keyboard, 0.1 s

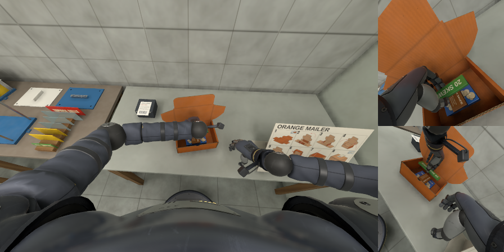R 220 601 211, -1 100 0, -34 0 94, 60, tips 15 10 124, 21 85 125, 4 84 125, -12 85 121, -27 83 111. L 36 646 376, 0 100 2, 15 2 -99, 25, tips 15 -21 124, 21 -61 126, 5 -62 125, -13 -59 121, -27 -57 110. Base. Head 0 58. Camera 767, 0 85 53, 100 0 0

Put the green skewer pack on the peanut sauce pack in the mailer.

L> x15 thumb 2 1 0 middle 1 2 -1 ring 0 -1 1
